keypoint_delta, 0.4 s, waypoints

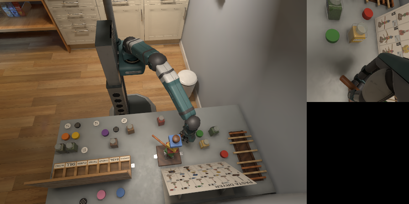R 209 982 344, -44 84 31, 66 54 -52, 6, tips 15 36 123, 20 57 125, 4 58 125. Base. Camera 1115, 3 86 51, 100 -3 0

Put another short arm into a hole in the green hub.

R498500497504504497496497504t501515494i500489496m501495498 B500500500
